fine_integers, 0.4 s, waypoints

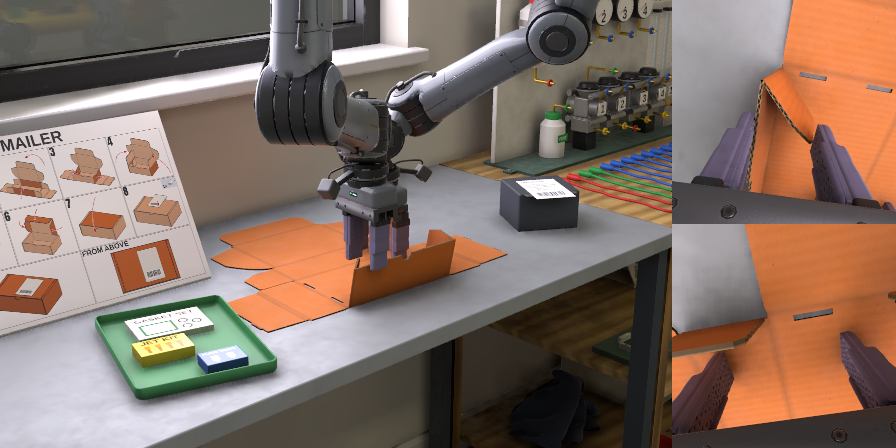R 389 -42 15, 0 0 -100, -98 -20 0, 94. L 235 66 76, 0 0 -100, 98 20 0, 50. Base. Camera -1128 786 659, 85 -42 -32, -44 -90 -1
38890,-4211,1480,-24332,19864,-12,9353,23507,6600,7551,19869,24319,37,5006,0,0,0

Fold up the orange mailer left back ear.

38135,-4294,493,-24334,19865,30,9373,23892,7093,10005,19396,24688,37,4981,-16,-13,-3
